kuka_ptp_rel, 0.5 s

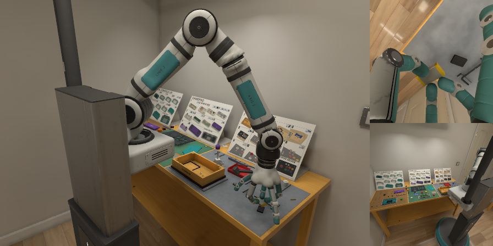R joints 57 35 115 0 30 -38, 315 -400 944, 0 0 -100, 94 -33 0, 21, tips 0 -19 133, 98 -32 140, 10 15 133, -10 14 133, -98 -32 140. Torso joints 793. Base. Camera -368 -661 1465, 69 65 -31, 69 -72 1

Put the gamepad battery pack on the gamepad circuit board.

PTP_REL {A1 -0.08, A2 -0.23, A3 0.30, A4 -0.08, A5 -0.15, A6 0.15}
GRIP(5.9)
SET_base({forward 2.6, left 29.9, turn_left 0.00})
